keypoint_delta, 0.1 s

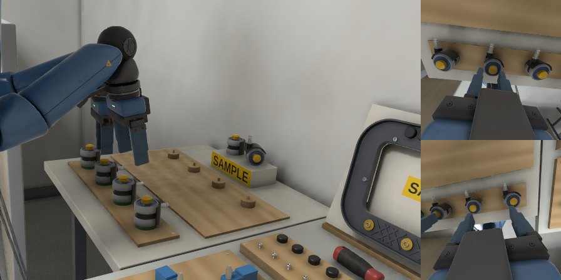R -145 276 862, 14 99 9, 53 0 -85, 80. L -245 321 1031, 0 100 1, 46 1 -89, 35. Base. Camera 417, 2 27 96, 100 -7 0

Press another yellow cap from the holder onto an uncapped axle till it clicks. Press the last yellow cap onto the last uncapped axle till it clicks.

R502500496501500500501499500 L503509498500500497500502497 B500500500
